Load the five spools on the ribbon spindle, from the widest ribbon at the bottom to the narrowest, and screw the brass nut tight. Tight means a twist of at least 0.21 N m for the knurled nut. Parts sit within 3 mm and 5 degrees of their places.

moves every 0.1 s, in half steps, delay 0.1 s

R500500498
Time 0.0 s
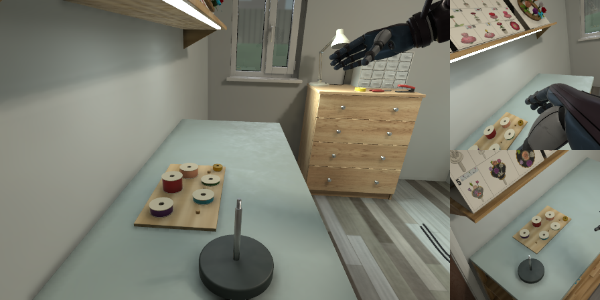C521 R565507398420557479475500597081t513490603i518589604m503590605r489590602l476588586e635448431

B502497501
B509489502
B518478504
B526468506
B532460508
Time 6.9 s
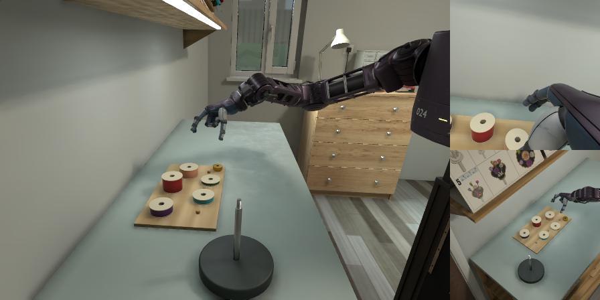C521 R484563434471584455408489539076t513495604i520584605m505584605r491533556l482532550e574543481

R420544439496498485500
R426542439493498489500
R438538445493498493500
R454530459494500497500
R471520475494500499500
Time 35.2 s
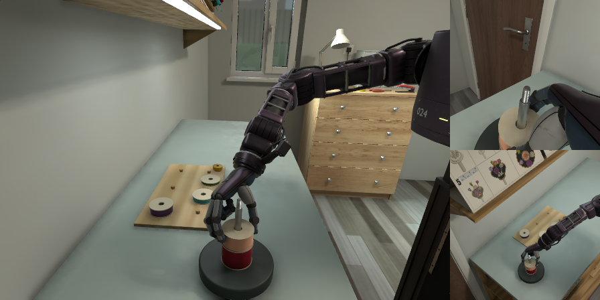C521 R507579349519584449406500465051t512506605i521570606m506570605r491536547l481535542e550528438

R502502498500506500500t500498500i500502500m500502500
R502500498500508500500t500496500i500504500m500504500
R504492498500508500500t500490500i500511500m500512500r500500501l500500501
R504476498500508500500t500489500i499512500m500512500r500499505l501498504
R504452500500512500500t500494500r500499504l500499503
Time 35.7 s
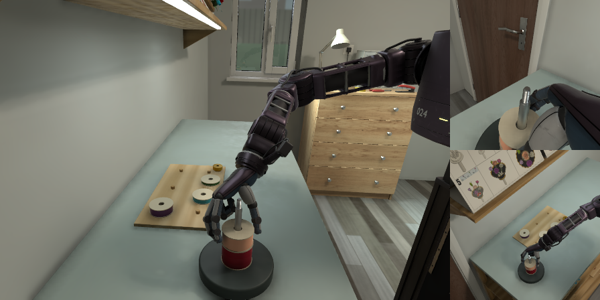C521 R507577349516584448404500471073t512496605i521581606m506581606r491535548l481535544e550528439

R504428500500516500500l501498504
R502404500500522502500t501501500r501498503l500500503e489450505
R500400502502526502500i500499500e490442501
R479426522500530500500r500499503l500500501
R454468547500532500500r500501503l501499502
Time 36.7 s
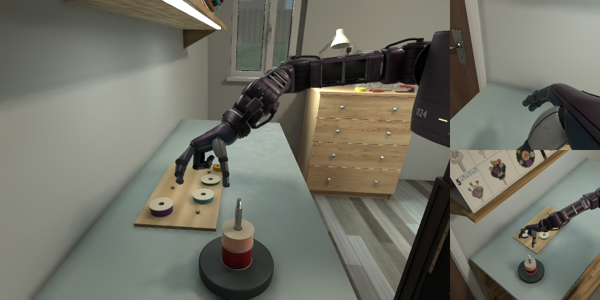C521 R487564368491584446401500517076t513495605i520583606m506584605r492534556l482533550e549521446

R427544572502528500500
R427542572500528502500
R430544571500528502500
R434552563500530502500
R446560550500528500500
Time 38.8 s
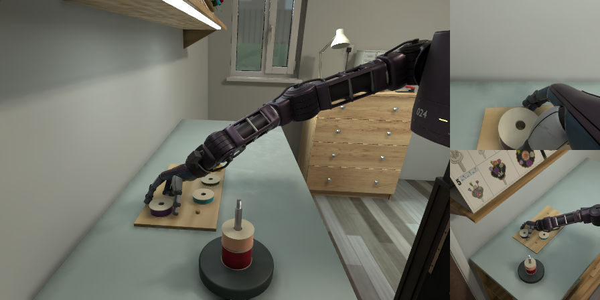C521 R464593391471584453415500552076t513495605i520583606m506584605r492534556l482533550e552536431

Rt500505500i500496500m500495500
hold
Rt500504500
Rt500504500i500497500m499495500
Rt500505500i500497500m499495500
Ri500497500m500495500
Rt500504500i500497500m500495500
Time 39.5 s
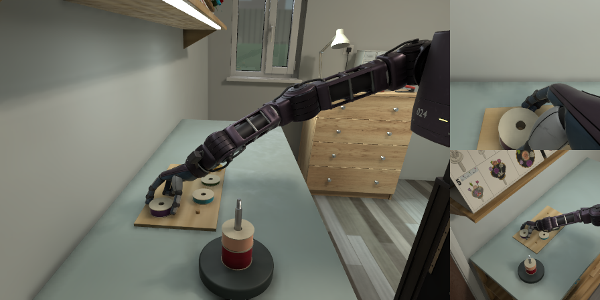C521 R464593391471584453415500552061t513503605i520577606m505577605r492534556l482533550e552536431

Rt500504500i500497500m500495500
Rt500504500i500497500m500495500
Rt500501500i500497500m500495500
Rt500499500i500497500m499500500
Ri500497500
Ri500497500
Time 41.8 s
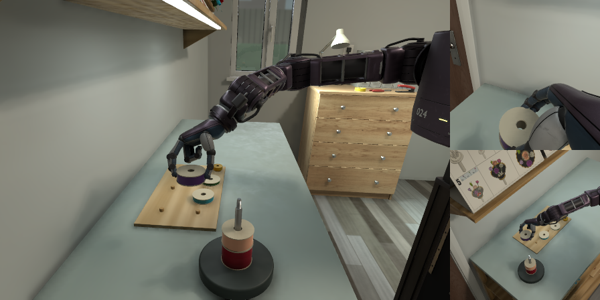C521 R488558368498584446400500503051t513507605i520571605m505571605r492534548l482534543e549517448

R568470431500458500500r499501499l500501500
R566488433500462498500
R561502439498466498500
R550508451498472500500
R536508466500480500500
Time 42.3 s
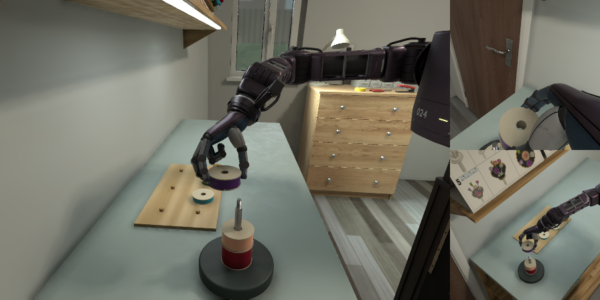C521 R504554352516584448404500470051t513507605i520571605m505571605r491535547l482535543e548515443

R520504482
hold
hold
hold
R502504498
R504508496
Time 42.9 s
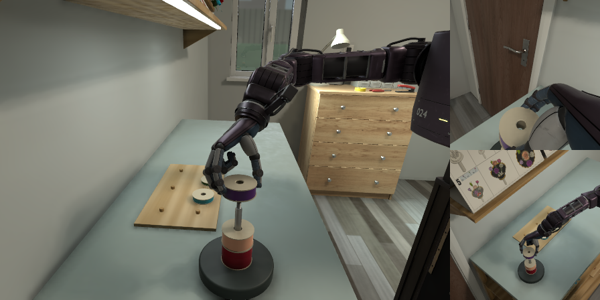C521 R507555349520584449406500465051t513507605i520571605m505571605r491535547l482535543e548516442

R504514496
R504518496
R502522498
R502524498
R502526498
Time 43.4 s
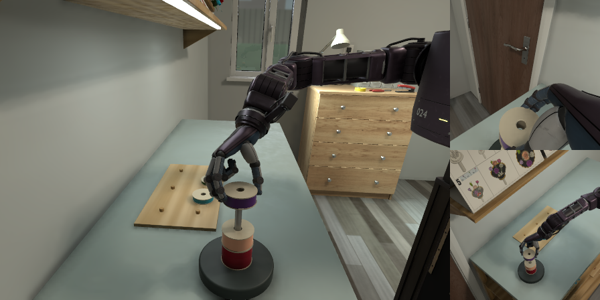C521 R508559349520584449406500465051t513507605i520571605m505571605r491535547l482535543e548519441

R502526498
R502530500
R502536500
R502538498
R502536496
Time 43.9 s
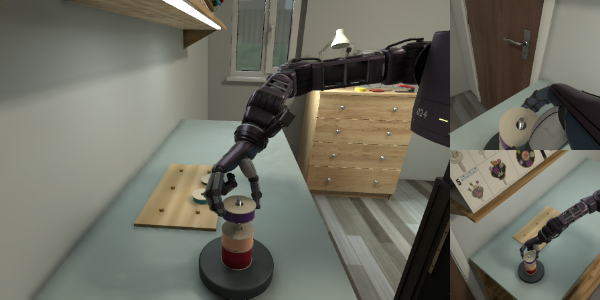C521 R508567349520584449406500465051t513507605i520570605m505571605r491535547l482535543e549524441

R502528498
R502518498
R502510498
hold
hold
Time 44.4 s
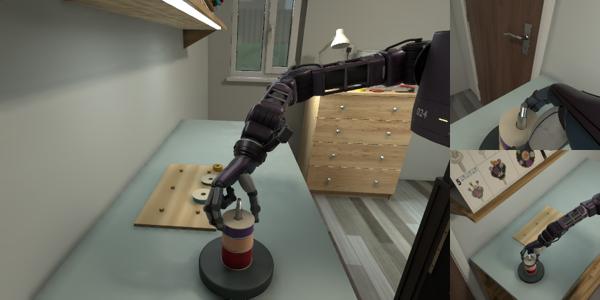C521 R508573349520584449406500465051t513507605i520570605m505571605r491535547l482535543e550526440

R502500498500502500500t501514499i500493500m499492499r500501500
R502500498500506500500t500505500i500498500m500497500r500501500
R504500498500508500500t500499500i500501500m500501500r500499500
R504498498500506500500t500497500i500503500m500503500r500499500
R502492498500504500500t500495500i500505500m500505500
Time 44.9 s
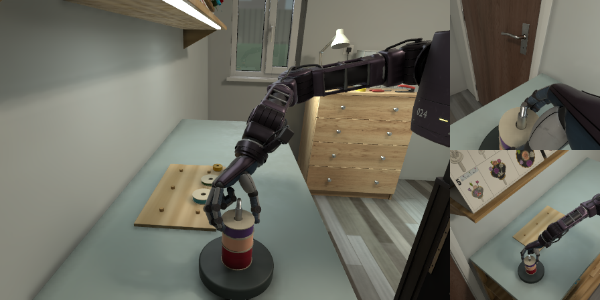C521 R508573349518584448405500468055t513505605i520572605m505573605r491535548l482535543e550527440

R502480498500504500500t500484498i499516499m500517500r500500502l500498502
R502458498500506502500t500486499i499513500m500515500r500499505l500499502
R502438500500508502500t500491499m500510500l500498504
R499420508500512500500i500502500m500502500
R496418522500516500500r500500502l500500502
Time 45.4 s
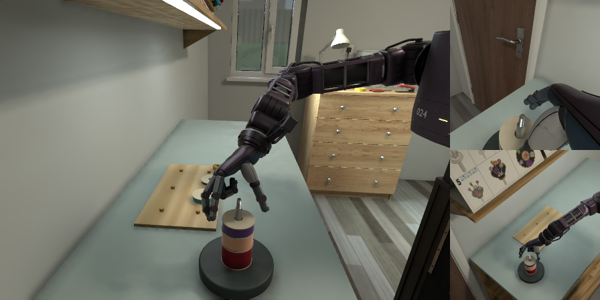C521 R507563349514584447404500473081t513490603i519587605m505589605r491534552l482533546e549521442

R486456551500516500500r500500502l501500501
R477504576500516500500l501500501
R472534591500514498500r500500502l500500501
R469542593500514500500l500500501
R469542593500514500500l500500501
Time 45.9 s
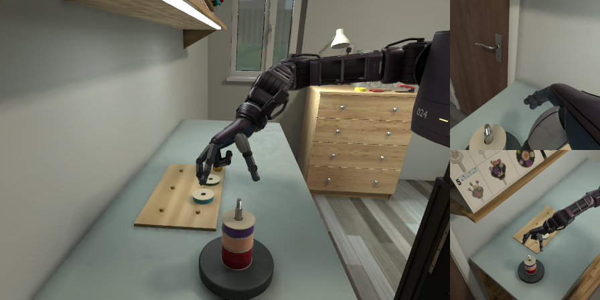C521 R502560365507584446401500487081t513490603i519588605m505589605r491534555l482533548e552521455

R472542591500514500500
R471542593502514500500l501500501
R472544591502514500500
R470544589500514500500
R470546587500514500500e522510537
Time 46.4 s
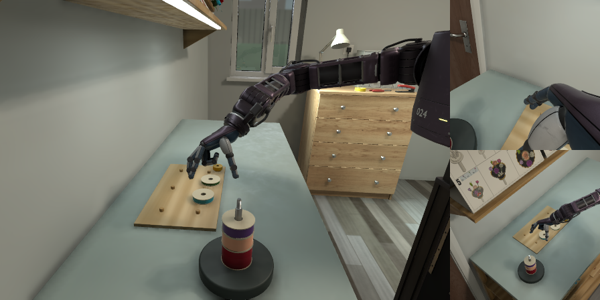C521 R494571389501584445400500499081t513490603i519588605m505589605r491534555l482533550e558526468

R475552580500514500500
R481556564500514500500
R490552537502510500500
R496542518502508500500
R500522502
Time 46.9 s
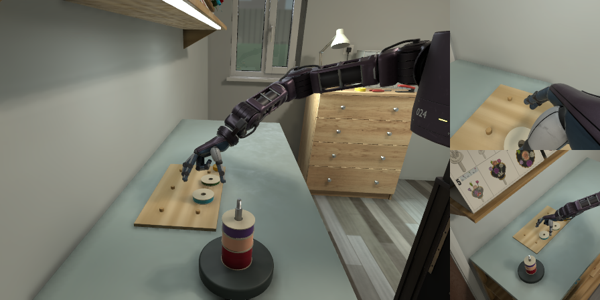C521 R488584405495584446400500509081t513490603i519588605m505589605r491534555l482533550e561531472

hold
hold
hold
Rm500499500
Ri498501500m499487500
Ri496501499m499461487
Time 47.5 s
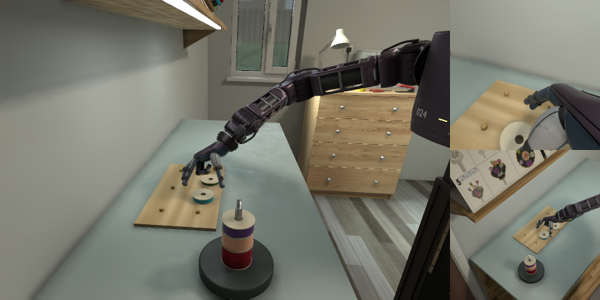C521 R488586405495584446401500511081t513490603i519588605m505585605r491534555l482533550e561531471

Rt500499500i494501499m499454470
Rm500466461
Rm501485470
Rm501496486
Rm501499495
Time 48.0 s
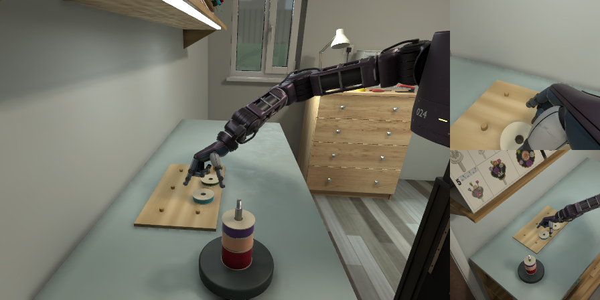C521 R488586405495584446401500511059t513490603i513586605m505537564r491534555l482533550e561531471

hold
R502506500m500500499
R502518500
R502528500500502502500
R500530498
R500528498
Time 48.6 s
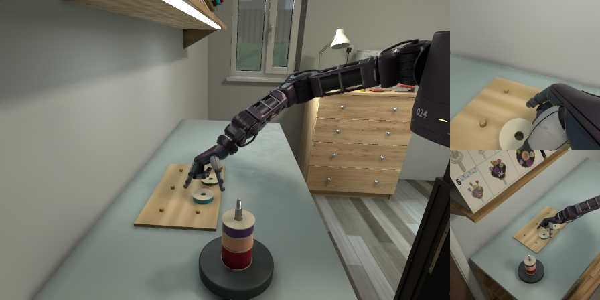C521 R488590406494584446401500511059t513490603i513586605m505537562r491534555l482533550e562534470

R502524498
R502518498
hold
hold
hold
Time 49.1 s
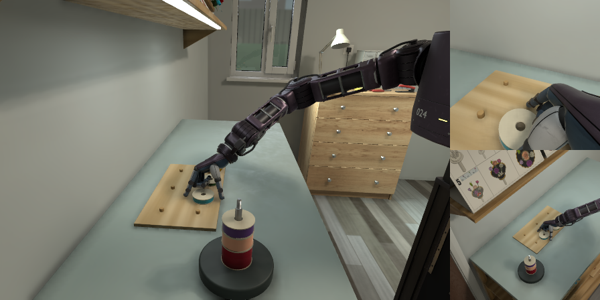C521 R488594406493584446401500512059t513490603i513586605m505537562r491534555l482533550e562537469

Rt500504501i500494500
hold
Rt500508501
Rt500507500i500495500
Ri500493500
Rt500505500
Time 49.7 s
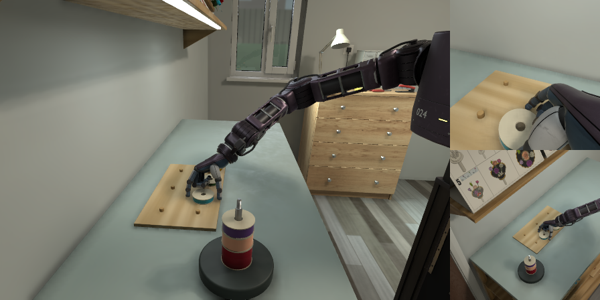C521 R488594406493584446401500512046t513499604i513578605m505537562r491534555l482533550e562537469

Rt500506500i500494500
Rt500506500i500494500
Rt500505500i500494500
Rt500501500i500498500
Rt500508500i500492500m500500499r500500499
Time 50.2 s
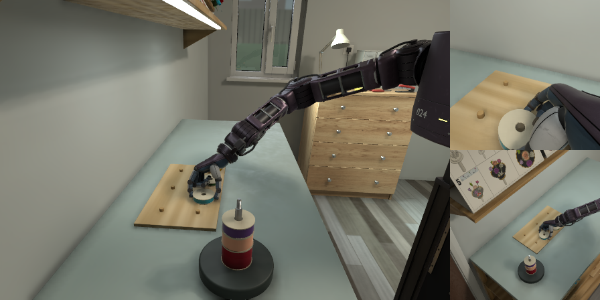C521 R488594406493584446401500512038t513504604i513571605m505537562r491534555l482533550e562537469

Rt501515500i501485499m500500497r500500497l500500498
R502496498t501520499i501481498
R502474498m500500497
R503448494500498500500t501521498i501481497m500500497r500500498l501500498
R508422479500494500500r500500498
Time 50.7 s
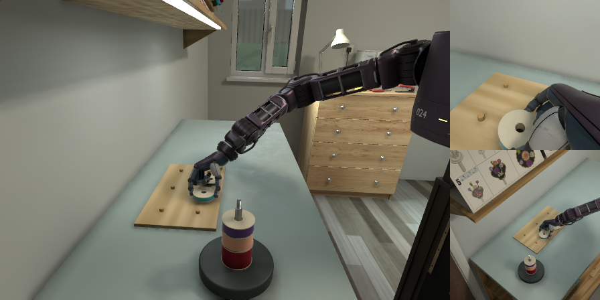C521 R488590406493584446401500511035t513505605i512569605m505537558r492534552l482533547e562534471

R517410460500490500500t501520498m500500497r500500498l501500498
R523412436500484500500
R527422419500480500500m500500498r500500498l500500498
R531432407500478498500m500500498r500500498
R533434403500476500500
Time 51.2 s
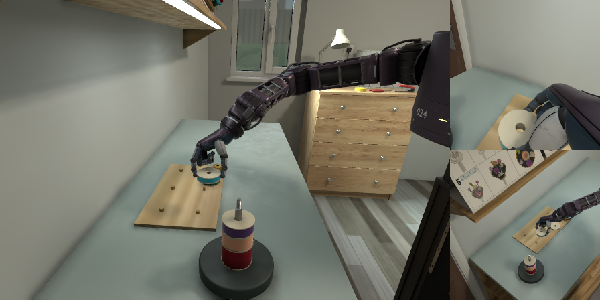C521 R493569390501584445400500498035t513505605i512569605m505537555r492534550l482533545e557524468

R533434405500476500500e473458457
R533434405500476500500t500520498m500501499r500501499l500501499
R533442401500476500500
R536456397500476500500
R536476395500476500500
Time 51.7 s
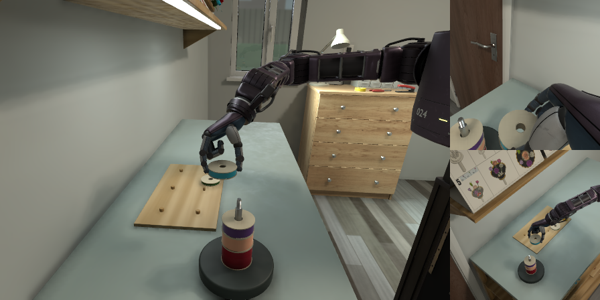C521 R501555366512584447403500477036t512505605i512569605m505538553r492534548l482534543e551516454

R533494401500478500500r500501499l500501499
R527504423500482500500
R520508448500488500500
R511506473
hold
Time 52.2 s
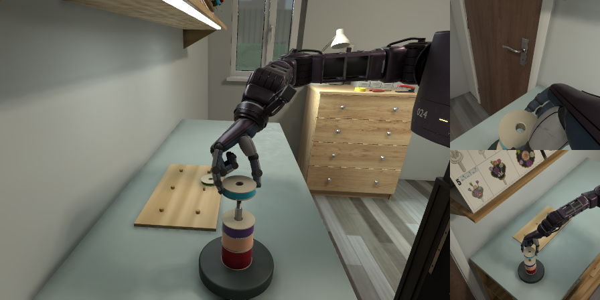C521 R507555349520584449407500464036t512505605i512569605m505538553r492535547l482535543e548516441

hold
hold
R502502498
R502508496
R502514496
R502518498
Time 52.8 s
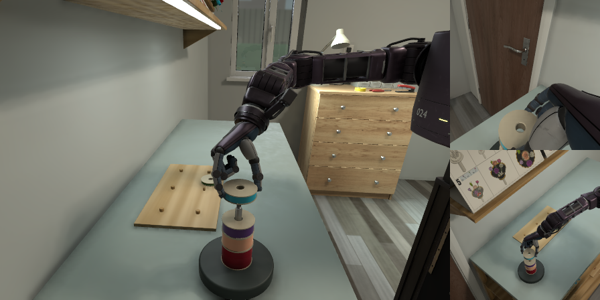C521 R507557348520584449407500464036t512505605i512569605m505538553r492535547l482535543e548517441

R502520498
R502522498
R502524498t499520498r499501499
R502526498
R502526498
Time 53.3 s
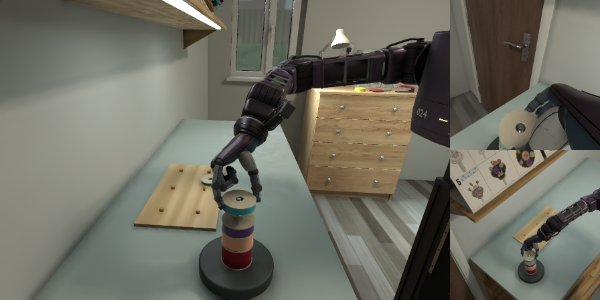C521 R507563348520584449407500464036t511505604i512569605m505538553r491536547l482535542e549521441

R502524498
R502520498
R502516498
R502510498
hold
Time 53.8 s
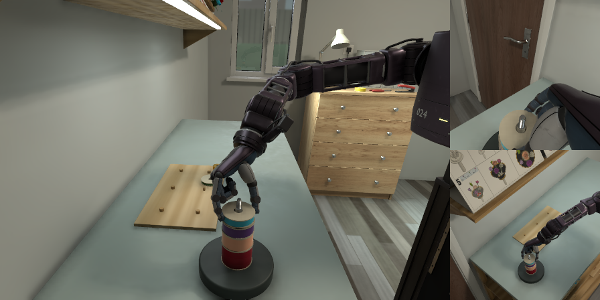C521 R507568348520584449407500464036t511505604i512569605m505538553r491536547l482535542e549523440

hold
R502500498500502500500t501515499i502485498
R502500498500506502500t500505500i500495500
R502500498500508502500t500499500i500501500
R504498498500508500500t500497500i500503500
R504490498500506500500t500495500i500505500
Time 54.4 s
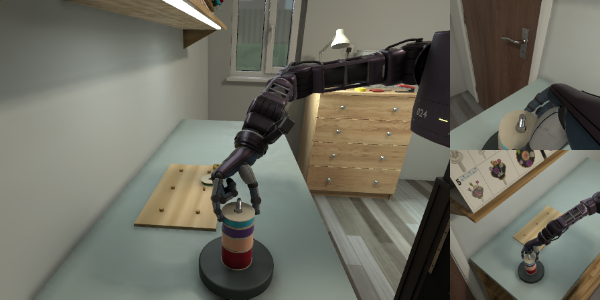C521 R507568349517584448405500468038t511503604i512571605m505538553r491536547l482535542e549524440

R502478498500506500500t501488499i500515499m500499504r500499503l500499503
R502454500500512500500t501492500i500512500m500500505
R504436504500518500500t501497500i500507500m500500505r500498506l501498505
R499440530500522500500m500500505r500499503l500499502
R493462562500524500500t501501500m500499504l500500501
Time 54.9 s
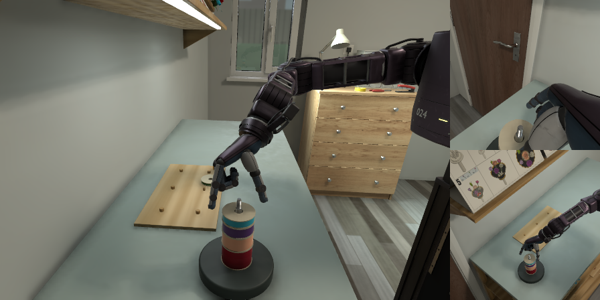C521 R507558349512584446402500478054t512494604i512585605m505537558r491534551l482533547e549519443

R486494589500522500500m500499503r500500502l500500501
R483518601500518500500r500499502
R482534605500516500500r500499502
R482534605500516500500r500500502l501500501
R482536605502516500500l501500501
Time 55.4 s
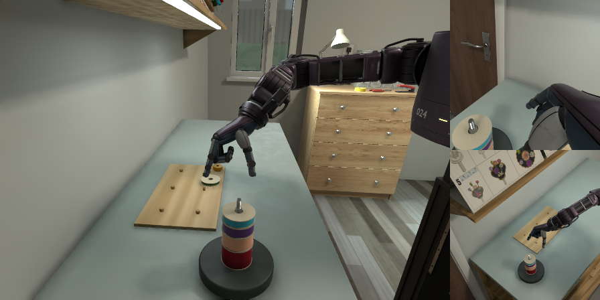C521 R502560373502583445400500496053t513495604i512584605m505536562r491533554l482533548e554521462

R482534603502514500500l500500501
R482536605500514500500l500500501
R482534605500516500500l500500501e537504561
R482534605500516500500
R482532603500516500500
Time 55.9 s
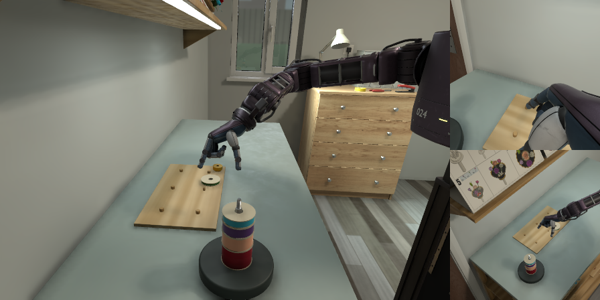C521 R497569400495584445400500509053t513495604i512584605m505536562r491534555l482533550e563524477

R482534605500516500500
R482536603500516500500
R483544593502516500500
R487554575502516500500
R492552549500512500500
